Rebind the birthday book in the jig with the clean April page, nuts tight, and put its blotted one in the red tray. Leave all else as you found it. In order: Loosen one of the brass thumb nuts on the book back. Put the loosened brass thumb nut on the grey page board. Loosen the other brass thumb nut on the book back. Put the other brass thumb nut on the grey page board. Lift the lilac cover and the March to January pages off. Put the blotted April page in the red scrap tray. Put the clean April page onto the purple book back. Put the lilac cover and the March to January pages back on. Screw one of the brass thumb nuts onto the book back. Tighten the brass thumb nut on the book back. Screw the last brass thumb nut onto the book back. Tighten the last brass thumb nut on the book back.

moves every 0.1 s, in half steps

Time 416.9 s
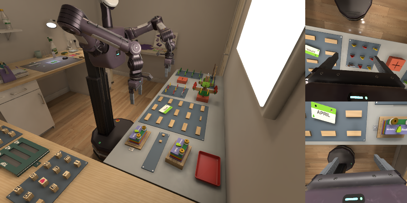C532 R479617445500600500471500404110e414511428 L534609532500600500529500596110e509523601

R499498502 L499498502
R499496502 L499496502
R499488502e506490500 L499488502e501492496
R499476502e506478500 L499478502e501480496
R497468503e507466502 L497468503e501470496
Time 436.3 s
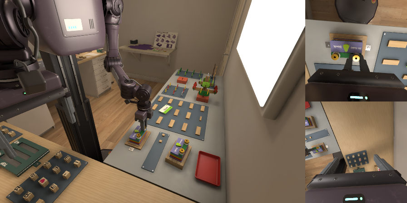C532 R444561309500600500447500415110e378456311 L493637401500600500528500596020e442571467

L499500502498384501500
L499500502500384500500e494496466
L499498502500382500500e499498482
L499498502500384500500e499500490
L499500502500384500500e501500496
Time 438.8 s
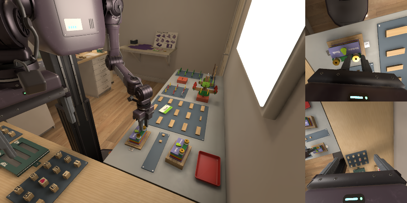C532 R444561309500600500447500415110e378456311 L493637401500600500572500569030e443570476

L499498502500616500500
L499500502500616500500
L501500502500618500500
L501500502500618500500
L499498502500616500500
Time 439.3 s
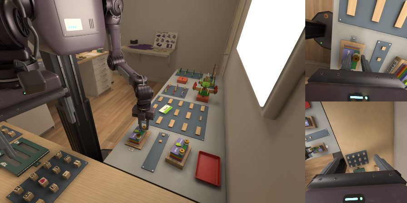C532 R444561309500600500447500415110e378456311 L493637401501600500593500464030e446570476

L499498502500616500500
L499500502500616500500
L499500502501616502500
L501498502501616502500
L498498501500616500500
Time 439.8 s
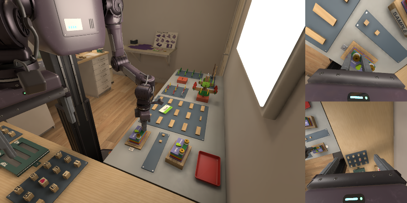C532 R444561309500600500447500415110e378456311 L493636401500600500509500400030e452570474

L499500502500616500500
L499500504500616500500e535498491
L499500504500616500500e517498495
L496498501501616502500e502500493
L499498502500616500500e502498493
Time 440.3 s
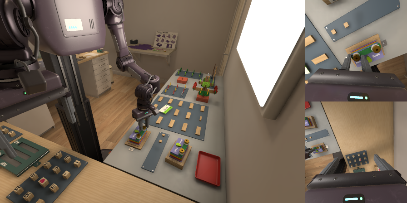C532 R444561309500600500447500415110e378456311 L493636401500600500414500449030e459570473

L499500502500608500483e511498496
L501500502500568500500
L501498502500524500500
hold
hold
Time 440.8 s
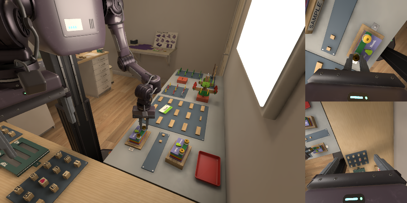C532 R444561309500600500447500415110e378456311 L493636401500600500400500499020e462569473

L499500502
hold
hold
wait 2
L499500502498450501500
L499500502498400501500e450508501
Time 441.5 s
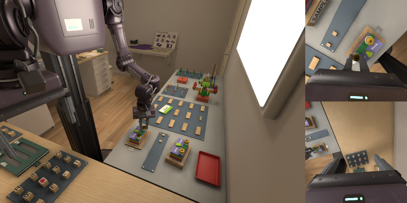C532 R444561309500600500447500415110e378456311 L493636401500600500404500473020e460570473

L499500502500382500500
L499500502500382500500
L499500502498382501500
L499500502498382501500
L499500502500382500500
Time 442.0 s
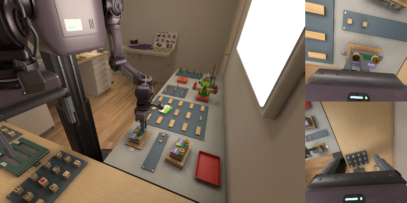C532 R444561309500600500447500415110e378456311 L493636401500600500482500402020e448571475

L499500504500382500500
L499500504498382501500
L499500504500382500500
L499500502500384500500
L499500502498384501500
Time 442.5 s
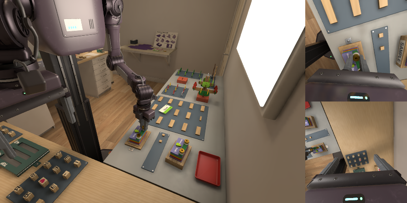C532 R444561309500600500447500415110e378456311 L493636401500600500581500442020e444570476

L499500502498382501500
L499500502500384500500
L499500502500384500500
L499500502500384500500
L499500502500384500500
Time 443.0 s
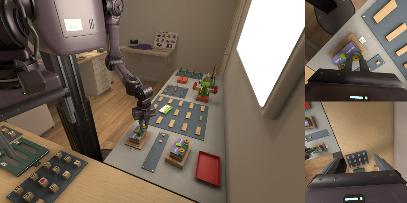C532 R444561309500600500447500415110e378456311 L493636401500600500588500548020e442570475

L499500502500384500500e501500475
L499500502500382500500
L499500502500382500500
L499500502500384500500
L499500502500384500500
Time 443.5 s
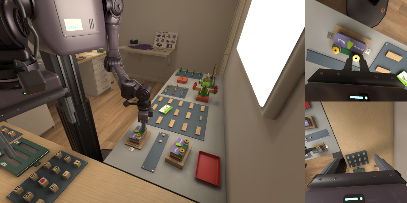C532 R444561309500600500447500415110e378456311 L493636401500600500495500600020e442570468

L499500502500384500500
L498500501500384500500
L498500501500384500500e491498469
L498500501498382501500e497500490
L499500502498382501500e500500500
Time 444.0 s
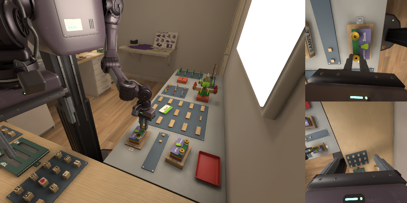C532 R444561309500600500447500415110e378456311 L493636401500600500408500538020e440570461

L499500502500392500510e500500494
L499500502500434500500
hold
hold
hold
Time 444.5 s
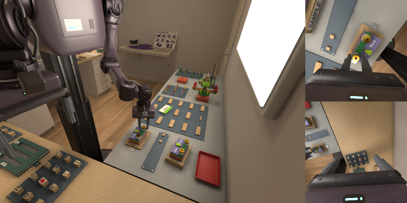C532 R444561309500600500447500415110e378456311 L492636401500600500400500499030e440570460

L501498502
L501498502500508500500
L502498501500548500500
L501498502500594500500
L499498504498614501500
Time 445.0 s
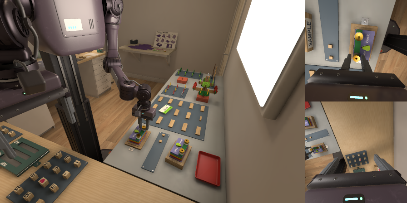C532 R444561309500600500447500415110e378456311 L493636401500600500411500545030e442570464

L499500504498616501500
L499500502499616498500
L499498502500616500500
L499498502500616500500
L501498502500616500500
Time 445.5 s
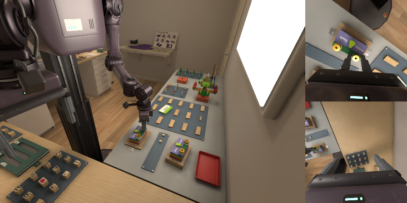C532 R444561309500600500447500415110e378456311 L493636401500600500502500600030e442571473

L501500502500616500500
L499500502498618501500
L499500502498616501500
L499498502500616500500
L501498502500616500500
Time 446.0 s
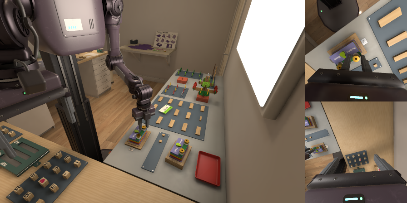C532 R444561309500600500447500415110e378456311 L493636401500600500591500541030e443570476

L501500502500616500500
L500500500500618500500
L501498502500616500500
L499498502500616500500
L499500502500618500500
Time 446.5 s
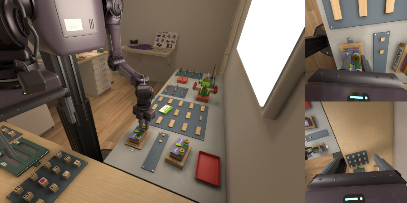C532 R444561309500600500447500415110e378456311 L493636401501600500577500436030e446570476

L499500502500616500500
L499500502500616500500
L499498502500616500500
L499498502500616500500
L499498502500616500500
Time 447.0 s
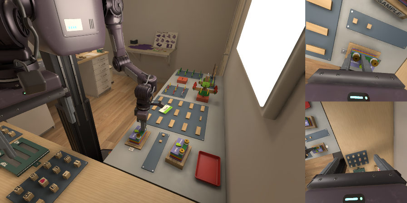C532 R444561309500600500447500415110e378456311 L493636401501600500475500403030e454570474

L499500502500616500500e535496491
L499500502500616500500e519496494
L499500502501616502500e506498492
L499498502500618500500e500500492
L499498502500608500483e511500495
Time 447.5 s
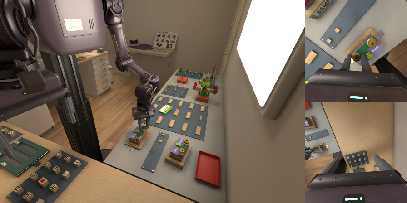C532 R444561309500600500447500415110e378456311 L492636401500600499402500479030e459570473

L499500504500566500500
L501500502500522500500
L501500502500504500500
hold
hold
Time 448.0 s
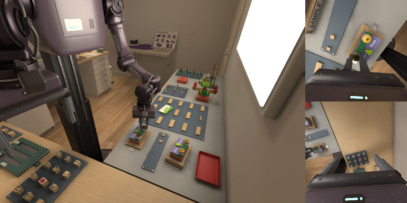C532 R444561309500600500447500415110e378456311 L493636401500600500400500499020e461569473

L499498502500450500500e472504498
L499498502500400500500
L499498502499384498500
L499500502499382498500
L499500502498382501500
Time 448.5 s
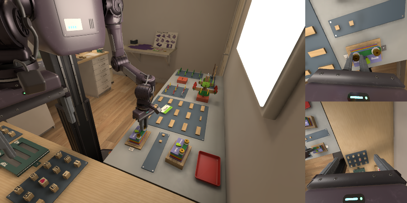C532 R444561309500600500447500415110e378456311 L493636401500600500442500419020e452570474

L501498502498382501500
L501498502500384500500
L499498502500384500500
L499498504500384500500
L499498504500384500500
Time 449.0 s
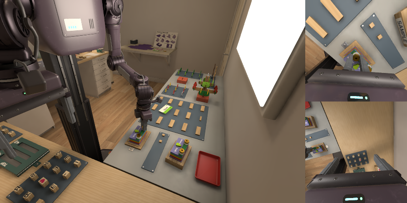C532 R444561309500600500447500415110e378456311 L493636401500600500548500412020e445570476

L501498502499384498500
L499498502500384500500
L499498502498384501500
L499500502500384500500
L501498502500382500500
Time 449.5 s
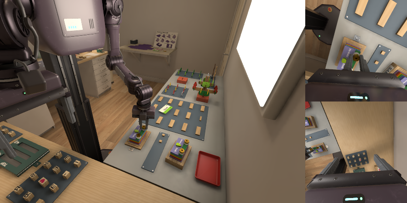C532 R444561309500600500447500415110e378456311 L493636401500600500600500505020e443570476

L499498502500382500500
L499498502500384500500
L499500502500384500500e499502475
L499500502500384500500
L499500502500382500500
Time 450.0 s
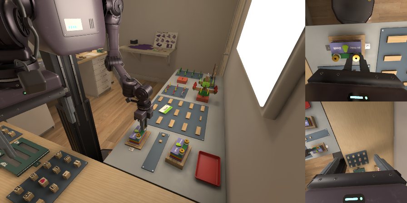C532 R444561309500600500447500415110e378456311 L493636401500600500539500592020e442570472

L499500502500382500500
L499500502500384500500
L499498502500384500500
L499498502500384500500
L498500501500384500500e493498469
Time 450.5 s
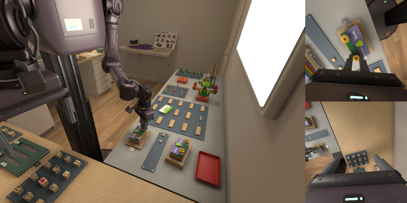C532 R444561309500600500447500415110e378456311 L493636401500600500434500575020e441570462

L499500502500384500500e499500490
L499498502500384500500e500502500
L499498502500392500510e499500496
L501500502500432500500
hold
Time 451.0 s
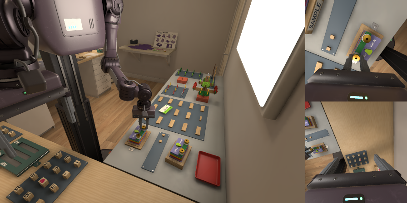C532 R444561309500600500447500415110e378456311 L493636401500600500400500498029e440570461

hold
L499498502499508498500
L499498502499550498500
L499498504500594500500
L499500504501614502500
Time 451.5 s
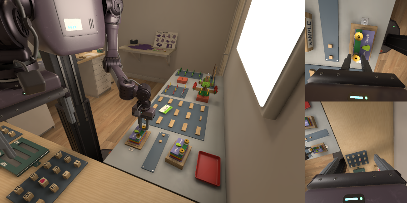C532 R444561309500600500447500415110e378456311 L493636401500600500406500535030e441570465

L501500502500618500500
L501498502498616501500
L499498502498616501500
L499498502500616500500
L499498502500616500500
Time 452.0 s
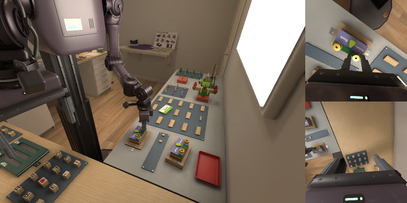C532 R444561309500600500447500415110e378456311 L493636401500600500491500600030e442570473

L499500502500616500500
L501500502500616500500
L501498502500616500500
L499498502500616500500
L499500502500616500500
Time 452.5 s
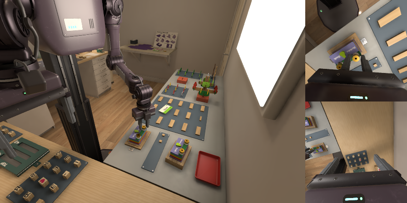C532 R444561309500600500447500415110e378456311 L493636401501600501591499541030e443570476

L499500502500616500500
L501500502500618500500
L501500502501616502500
L499498502501616502500
L499498502500616500500
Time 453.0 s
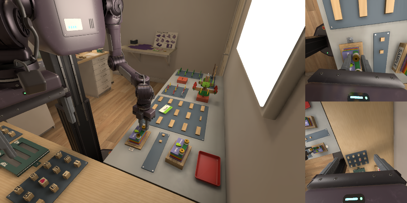C532 R444561309500600500447500415110e378456311 L493636401501600500577500436030e446570476

L499500502500616500500
L499500502500618500500
L501498502500616500500
L499498502501616502500
L499498502501616502500
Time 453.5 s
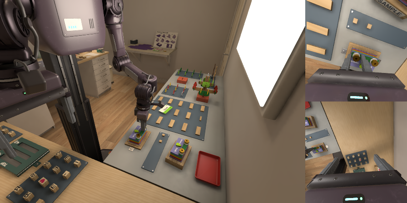C532 R444561309500600500447500415110e378456311 L493636401501600500475500403030e454570473

L499500502500616500500e531498493
L499500502500616500500e509500495
L499500502500616500500e501500496
L499498502500616500500e505500494
L499498502500610500483e515498495
